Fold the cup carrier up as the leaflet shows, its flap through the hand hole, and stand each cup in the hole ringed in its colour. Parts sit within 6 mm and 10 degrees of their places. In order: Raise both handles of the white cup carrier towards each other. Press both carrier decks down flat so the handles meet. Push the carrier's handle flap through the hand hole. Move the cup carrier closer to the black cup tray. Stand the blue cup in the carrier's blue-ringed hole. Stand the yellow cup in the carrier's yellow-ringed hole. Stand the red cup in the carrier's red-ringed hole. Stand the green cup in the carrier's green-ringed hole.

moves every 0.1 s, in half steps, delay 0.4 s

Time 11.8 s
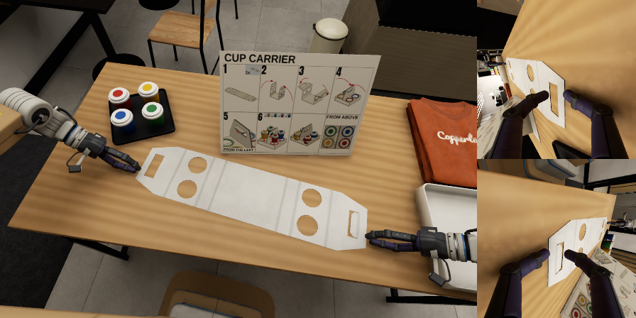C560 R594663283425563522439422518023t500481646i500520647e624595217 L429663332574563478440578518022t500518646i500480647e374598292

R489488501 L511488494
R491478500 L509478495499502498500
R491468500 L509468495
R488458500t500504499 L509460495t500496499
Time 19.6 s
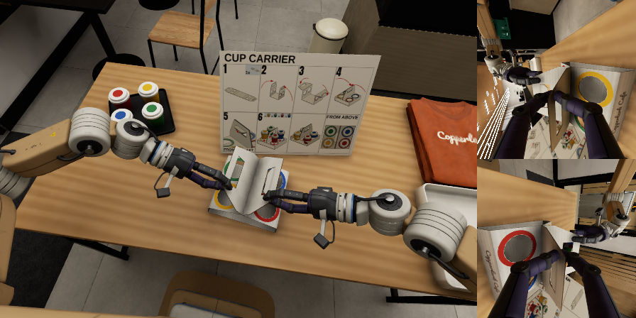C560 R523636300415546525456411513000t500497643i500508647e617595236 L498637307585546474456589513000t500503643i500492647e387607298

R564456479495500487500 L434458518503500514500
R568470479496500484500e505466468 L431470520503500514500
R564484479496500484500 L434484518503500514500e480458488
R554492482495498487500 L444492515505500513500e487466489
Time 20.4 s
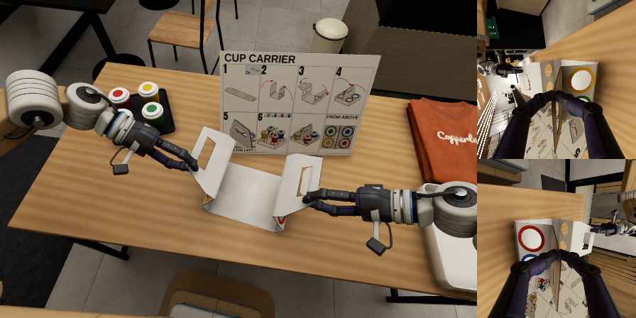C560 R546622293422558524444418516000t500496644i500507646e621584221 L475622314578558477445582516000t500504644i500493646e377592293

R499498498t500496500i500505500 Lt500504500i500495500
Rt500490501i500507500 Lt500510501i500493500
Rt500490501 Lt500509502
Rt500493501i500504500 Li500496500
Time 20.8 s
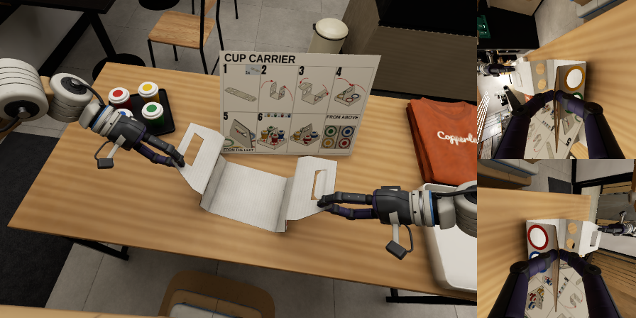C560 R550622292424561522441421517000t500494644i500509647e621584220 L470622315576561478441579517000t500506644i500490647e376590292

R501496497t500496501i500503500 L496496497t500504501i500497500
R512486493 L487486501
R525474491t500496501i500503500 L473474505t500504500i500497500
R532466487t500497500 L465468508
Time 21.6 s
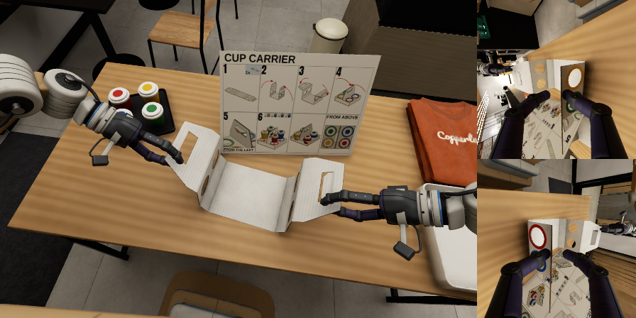C560 R554619291424561522441421517021t500481646i500519647e622583218 L466619316576561478441579517021t500519646i500481647e375587291

hold
R499498498
L499498498
hold
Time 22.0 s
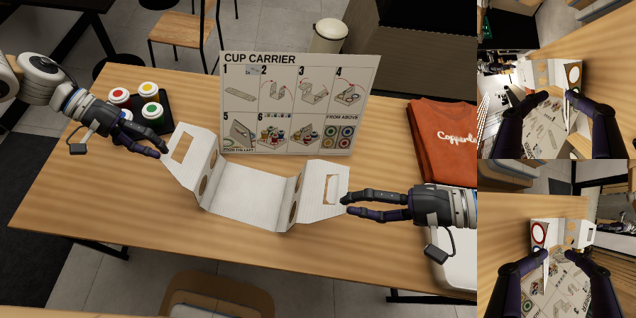C560 R561613289424561522441421517026t500478646i500521647e622581216 L460613318576561478441579517026t500522646i500479647e374584290

hold
hold
hold
R506500499496504505500t500499500 L493500499494496497500
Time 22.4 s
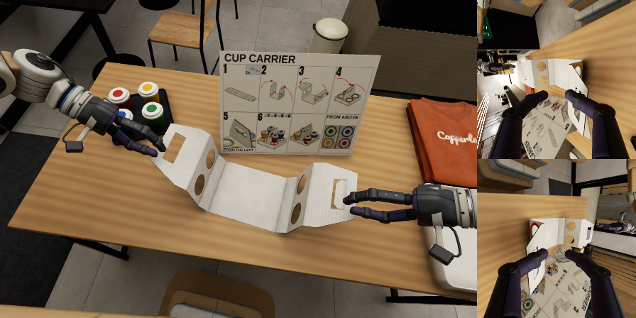C560 R561613289424561522441421517027t500478646i500521647e622581216 L460613318576561478441579517027t500522646i500478647e374584290

R512502498491510512500t500498500i500502500 L487504501485492494500t500502500i500498500
R520504498487514518500 L481506503479488491500
R524506498485514522500t500498500i500502500 L478506505475486491500t500502500i500498500
R526506497483516523500 L475506505472484490500
R524506498481516524500t500498500i500502500 L475506505472484490500t500502500i500498500
R524506498481516524500t500499500 L475506505473484488500
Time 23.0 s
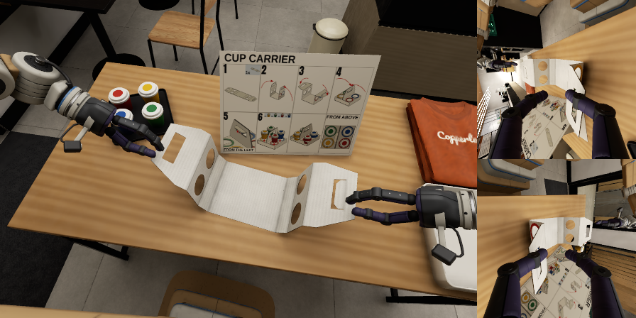C560 R563614289421557523449418525029t500477646i500523647e623584214 L457614319579556476443582506029t500523646i500477647e372587289

R526506497482516526500t500498500i500502500 L473508505473484488500t500502500i500498500
R526506497484516525500 L475508505472484490500
R526508497483516523500t500498500i500502500 L474508503471484489500t500502500i500498500
R527508499481516524500 L475506505471484489500
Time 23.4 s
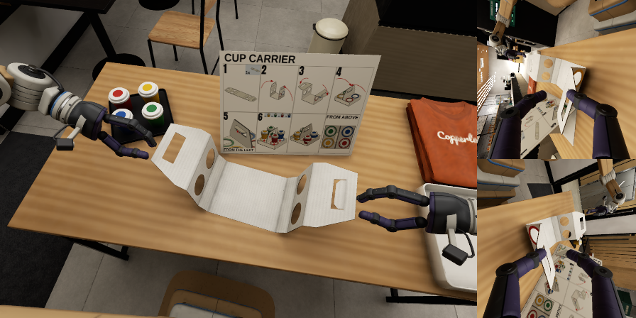C560 R569615289415545526468415542033t500475646i500524647e624589210 L452616321586545475451585482033t500525646i500475647e367593286

R524506498481516524500t500498500i500502500 L475506505472484490500t500502500i500498500
R521510500483516523500 L479512503472484490500
R516516500481516524500t500498500i500503500 L483516498472486490500t500502500i500497500
R513522502479514525500 L486520496470486491500
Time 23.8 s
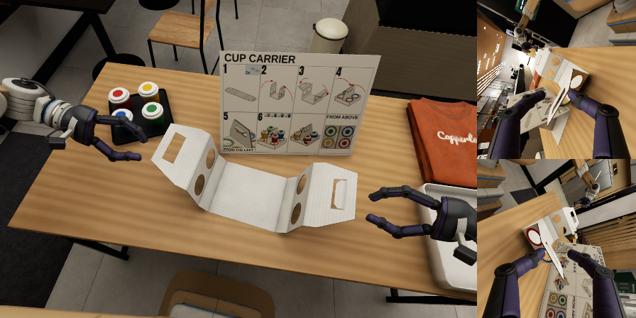C560 R575617289411533531489418556037t500473646i500526647e625594206 L447617322592533478461582459037t500527646i500474647e363599282

R510526506479512525500t500498500i500503500 L490526494470488491500t500503500i500497500
R508526507478512523500t500498500 L492528493470488491500t500502500
R507526505478512523500t500497500i500502500 L493528492468488492500t500503500i500498500
R507528505478512523500 L493528492467488490500
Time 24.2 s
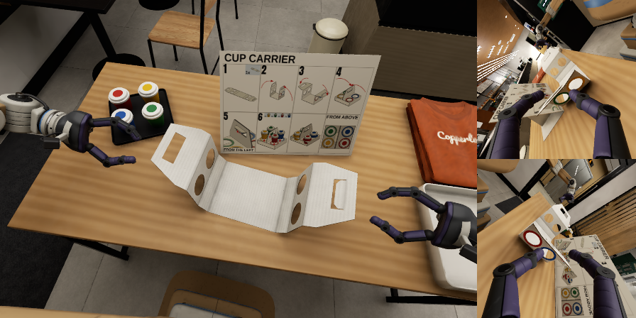C560 R579621290410522537510427568041t500471646i500529647e625598202 L443621323596522482472573438042t500529646i500471647e359606277

R506528506478512523500t500497500i500503500 L493528492468488492500t500502500i500497500
R506528506478512523500 L492528493468488492500
R506528506478512523500t500498500i500503500 L493528492470490491500t500503500i500497500
R501528506477512524500 L499528489468490492500e494518481
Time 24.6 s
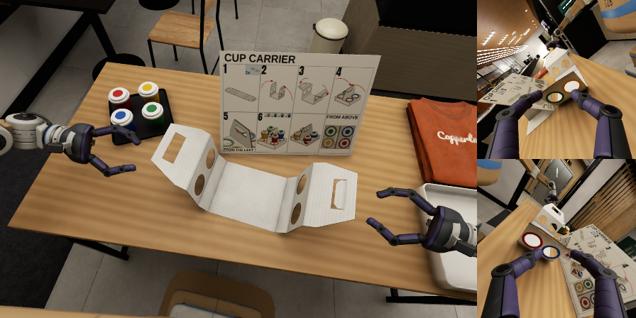C560 R581627292410513542528442577046t500468646i500531647e625602202 L442627322598512487482557420047t500532646i500469647e356613272

R491528512477508524500t500498500i500503500 L509528488469492494500t500504500i500496500
R466528521477500520500t500498500 L532528480470500496500
R446530530477494517500t500497500i500503500 L556528474471506498500t500505500i500495500
R431528536476490515500 L572528470472510499500
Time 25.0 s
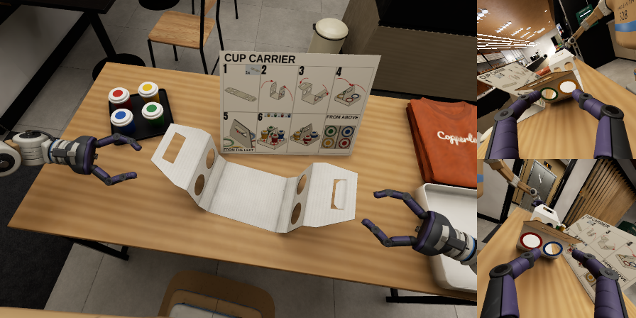C560 R582633294412505548543462582051t500466646i500534647e625606202 L441633321600505493491538408052t500535646i500466647e354617266

R425524534478488514500e485526565 L576522468473512501500i500497500
R430506530484488509500e486514558 L574508473482514501500
R435490522491488505500e487506551 L573498478489514501500
R449484514496490502500 L559490483496510502500
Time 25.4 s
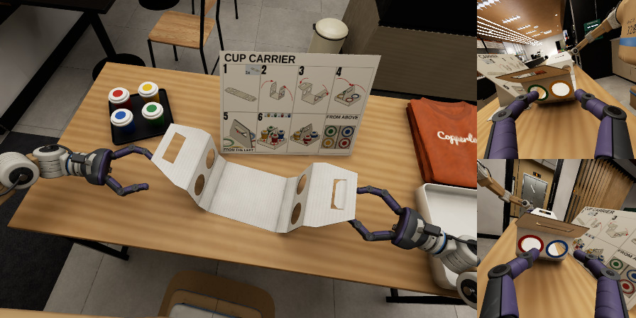C560 R571640300410501544544483588057t500463646i500536647e623612211 L452640316599501489489517402061t500540646i500462647e358624268

R460486510497492499500 L543490488498508501500
R478490505499496498500 L521494493
hold
hold
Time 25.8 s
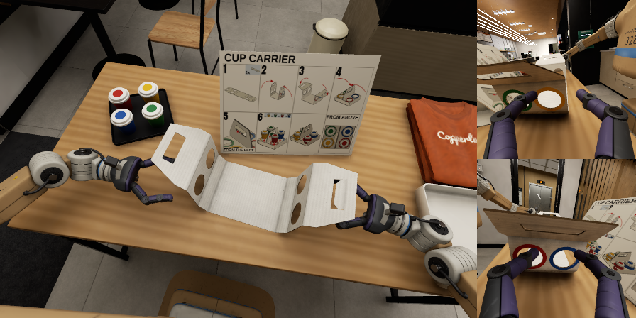C560 R558640305407500536536493593058t500463646i500537647e621614222 L467641311598500480480507402063t500540646i500461647e366630275

hold
hold
hold
R501498497
L497498499
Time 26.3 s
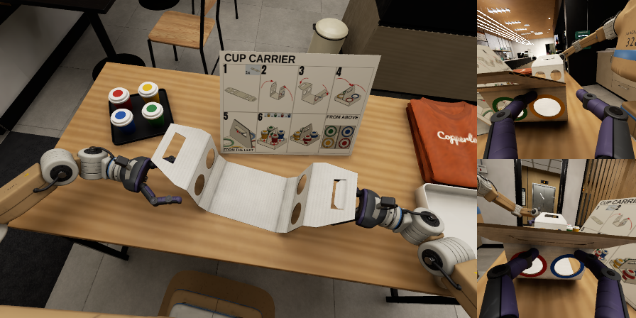C560 R555639306406501535534493594058t500463646i500537647e620613223 L470640311598500478478506403063t500540646i500461647e368631276

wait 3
R486494503500498500500 L515494494500502500500
R468492508 L531492490
R454490512502498499500 L542490486502502499500
R448488513504498498500 L548488483504504500500
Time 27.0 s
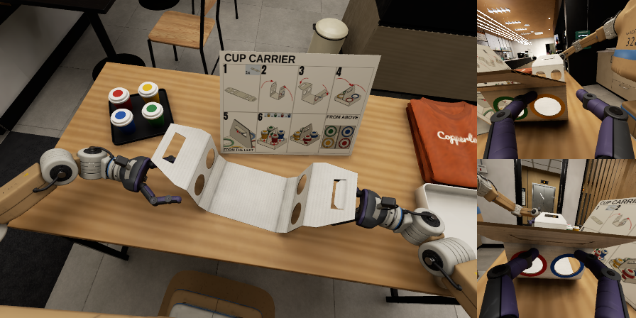C560 R555639306406501535534493594058t500463646i500537647e620613223 L470640311598500478478507403063t500540646i500461647e367631276

R448488513507496492500 L549492482509504504500
R456488511508496486500 L542498486515502507500
R461490508511498483500 L534502488520502507500
R464492506514498483500 L531504490520502507500
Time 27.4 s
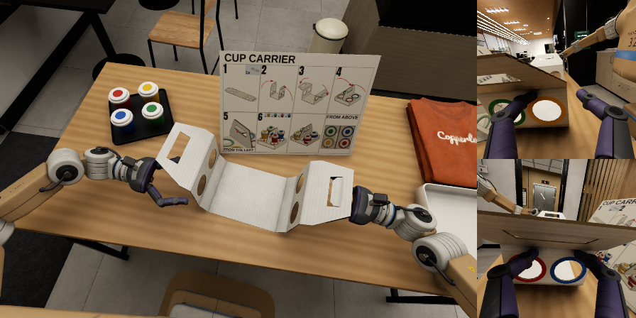C560 R548638308406501533533492594058t500463646i500537647e619614228 L477639309597500476476507403063t500540646i500461647e372633279

R471494505516498484500 L526508490521500509500
R474496503516500484500 L525508491521498509500e510488515
R477498499517502486500 L521508493520496507500
R479498500517504486500 L517510493520496507500
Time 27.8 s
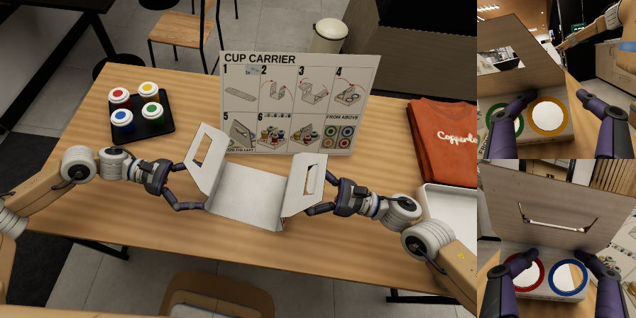C560 R539637311405508531529482594058t500463646i500537647e617610232 L486640306596507475474518405063t500540646i500460647e377632283

R479500500517504486500 L517510493520496507500
R478500501518502488500 L519510492520494507500
R479500500517502489500e495490512 L519510494520494507500
R480500502517504489500 L519510492519496506500
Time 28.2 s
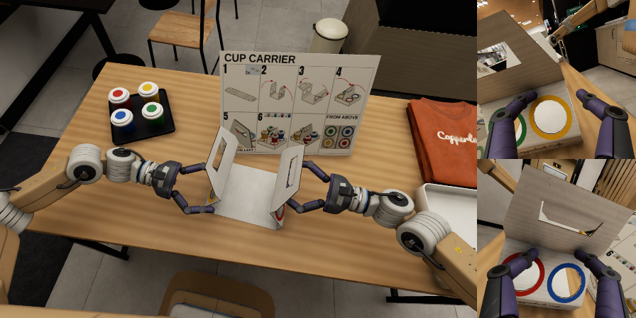C560 R533637312407514533527468591058t500463646i500537647e617608234 L491642305596516478474530408063t500540646i500460647e378631285

R481500499518504488500 L517510493517496507500
R481500499518504488500 L517512493517494507500
R485500497517506489500 L515510494516492505500
R486500496516508491500 L511510494514490501500
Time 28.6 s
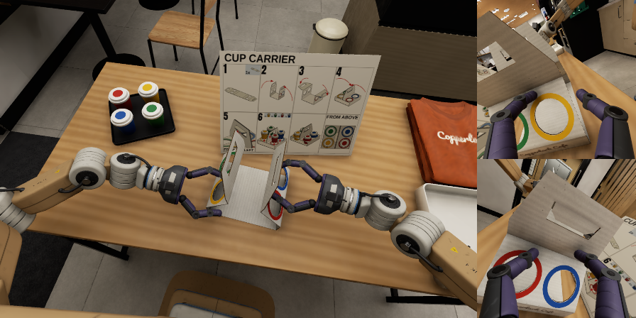C560 R529637312409518537525454585058t500463646i500537647e616606235 L495645304596524484475542413064t500540646i500460647e380631286

R490502494515508494500 L509510495513490499500
R493502495515510494500 L509508495513490499500
R493504495514510492500 L509508495512490500500
R492502493514508492500 L508508493512492500500
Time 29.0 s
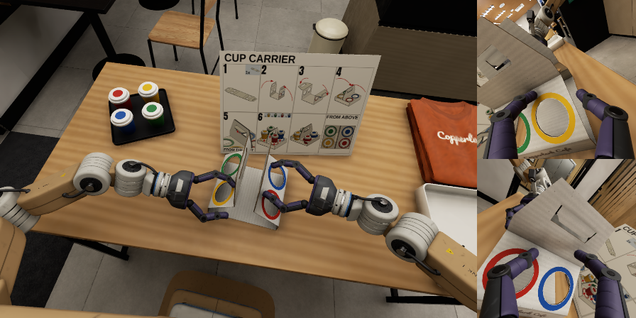C560 R526638313412520543524441577058t500463646i500537647e617606235 L499648304595529492477552417064t500540646i500460647e381633286

R490502494515508494500 L508510493511492499500
R491502496515510494500 L509510495512490498500i500500499
R491502496515510494500 L509510495513490499500
R492502493515510494500 L509510495512490500500
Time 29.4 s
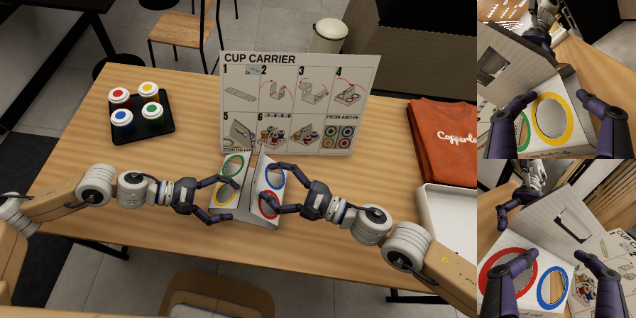C560 R524639312416520551526432569058t500463646i500537647e617608234 L501651303595530502483559421064t500540646i500460647e381636284

R492504493514510492500 L511510494511490499500
R491502496514508492500 L509508495511490499500i500501500
R491502496515508494500 L506508494511490499500
R494502497511508496500e495508507 L506508494509492500500
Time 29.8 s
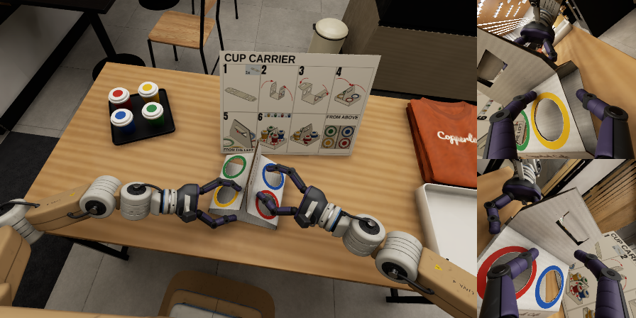C560 R523640312421517559527423559058t500463646i500537647e617610233 L503653303595529511489566426065t500540646i500459646e382640282

R495500496505504497500
L502500499503498501500i500502501
R499498498t500499500 L499498498
Li500503501
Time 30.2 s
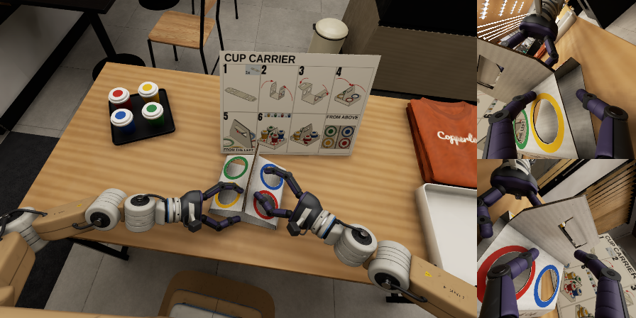C560 R521641311426515565526417549057t500463646i500537647e616613234 L505656302594527520495572431065t500540646i500459646e384645278

hold
hold
R500498500502498499500t500498500 L500504496515496499500
R499498503502496499500 L503510494530492497500
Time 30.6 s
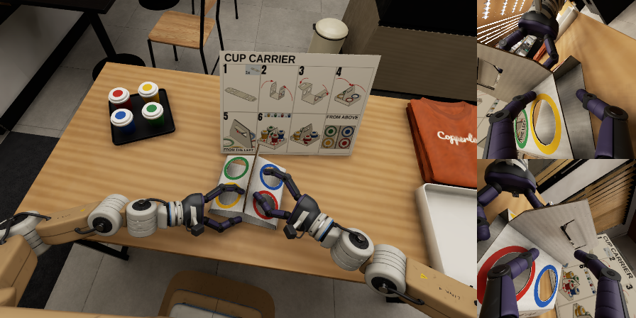C560 R521641311427514566526416547057t500463646i500537647e616613234 L505656302594527522495573432065t500540646i500459647e384646278

R499498503500494500500 L504512491538488495500i500503499
R499498503500494500500 L504510491535486497500
R497504504498496501500 L503514496513488507500
R496510505494498501500 L506518503492488514500e518502513
R493514504492500502500 L508516507481490515500t500505500i500501500e522490527
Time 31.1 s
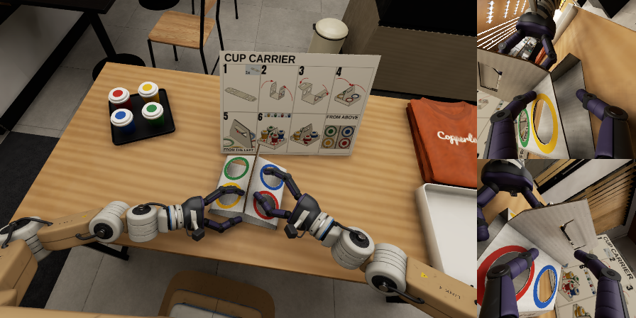C560 R521641311425514565525415547058t500462646i500537647e616612234 L506657302593522529499582443065t500540646i500459647e385652272

R492514502494500501500 L507510505478490514500t500506499e524488532
R491510500495498498500 L506506503479492512500t500507500e525480537
R492510502494498497500t500499500 L506504506479494512500t500509500i500500501
R492510502494498497500 L504504507477496512500t500511501
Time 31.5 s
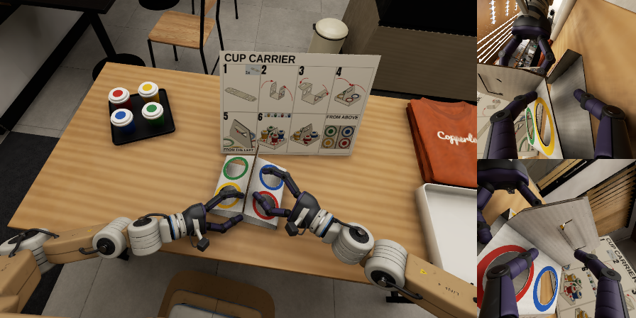C560 R520643312423516562524417550058t500462646i500537647e615613236 L506658302589527537497584446059t500537646i500461646e388651274

R494510501495498498500 L506506506476498515500t500511501
R494510501495498498500 L505506504477498517500t500512501i500499500
R494510501495498498500 L505506504481498515500t500513501
L501506502488498511500t500514501i500497500
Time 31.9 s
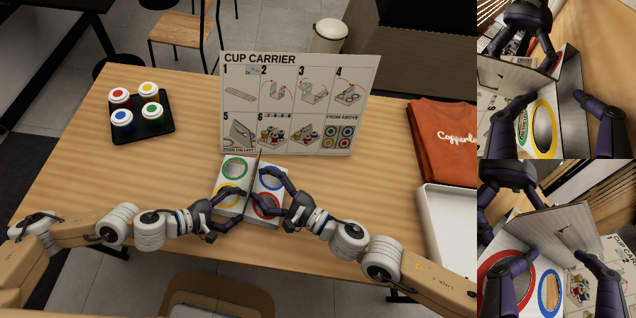C560 R519646313423519561523419555057t500463646i500537647e614612238 L507659303584541536493574433057t500535645i500461647e393645283

Rt500497501 Lt500515501
R493500499500500500500 Lt500516501i500496501
Lt500517501i500495501
R496498500t500496501 L501506497t500518501
